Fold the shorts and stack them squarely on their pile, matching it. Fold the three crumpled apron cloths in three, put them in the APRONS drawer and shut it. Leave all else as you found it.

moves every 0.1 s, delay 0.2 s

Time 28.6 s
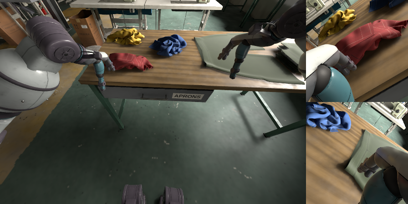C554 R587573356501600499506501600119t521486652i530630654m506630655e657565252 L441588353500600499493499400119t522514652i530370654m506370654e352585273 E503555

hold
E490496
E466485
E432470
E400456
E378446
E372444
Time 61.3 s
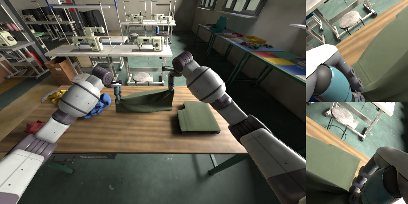C545 R534617407500599485501515599000t524547653i531565655m507558653e604601306 L432637402499598482499482402001t521457654i530437655m507435654e377608290 E500545

R499510535500500500500 L500504518499500500500
R500513535500500500500 L500506517498500500500
R500514534500500500500 L500507517
R501516532500500500500 L500507517499500501500
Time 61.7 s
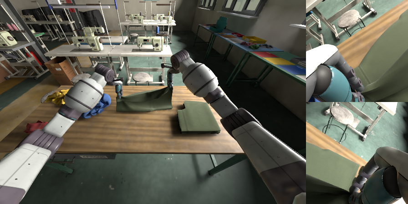C545 R534621423500598482501518598000t524547653i531565655m507558653e594596315 L432640410500598479499479402001t521457654i530437655m507435654e383607296 E500545

R500518531500500500500 L500509516499500501500
R500521529500500500500 L500510515499500500500
R500522527500500500500 L500512514499500500500
R500525525 L500513512499500500500
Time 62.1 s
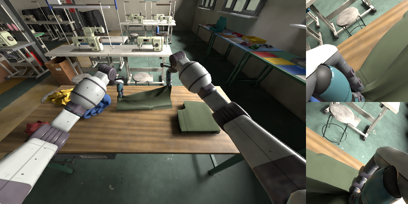C545 R534628435500598481501519598000t524547653i531565655m507558653e587593319 L432643416499597477499477403001t521457654i530437655m507435654e386606300 E500545

R500526524500500500500 L500513512499500500500
R501526521 L500512510
R501523517 L499511509
R500518513 L500510506500500500500
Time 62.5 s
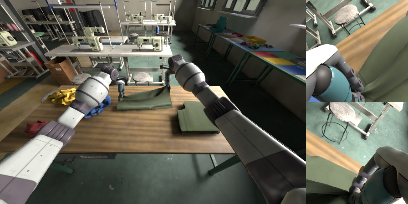C545 R534637445500598479500521598000t524547653i531565655m507558653e577590324 L432648421499597475499475403001t521457654i530437655m507435654e391605304 E500545

R500513510 L500507505
R500508505
hold
hold
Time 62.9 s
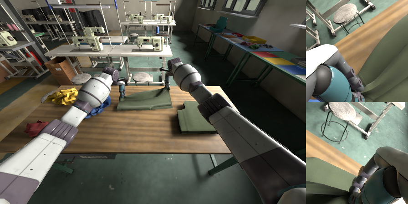C545 R534644450500598479501521598000t524547653i531565655m507558653e570587327 L432652423499597475499475403001t521457654i530437655m507435654e394605306 E500545

hold
hold
L500500500499500500500
R500501500 L500501500
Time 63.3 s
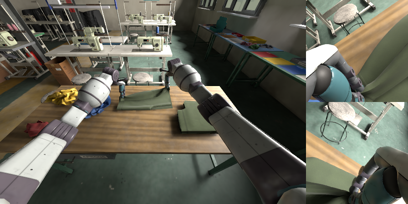C545 R534645450500598480501520598000t524547653i531565655m507558653e570587327 L432652423499597475499475403001t521457654i530437655m507435654e394605306 E500545

R501504500 L500501500
R501507500 L500503499
R501511500 L500505499
R501514501 L499507499
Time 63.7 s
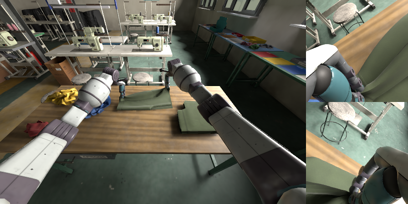C545 R534646450500598480501520598000t524547653i531565655m507558653e570587327 L432652423499597474499474403001t521457654i530437655m507435654e394605306 E500545

R501517501 L499508499
R501517500 L500508498499501500500
R502517500501500500500 L500508498
R503516500e501503499 L500507499
